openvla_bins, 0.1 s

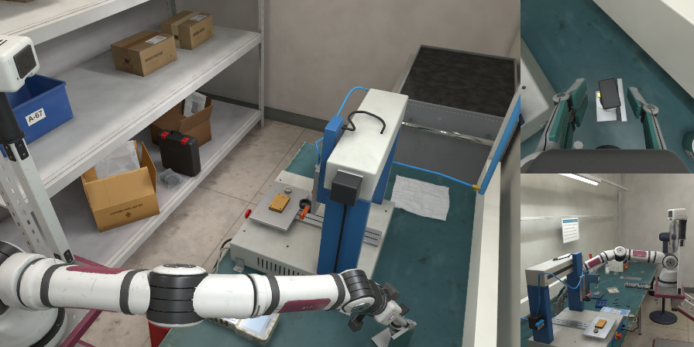R 334 335 983, 60 41 69, 45 54 -71, 60. Camera 1753, 0 -79 -61

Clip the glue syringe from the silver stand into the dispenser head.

128 127 128 128 137 137 128
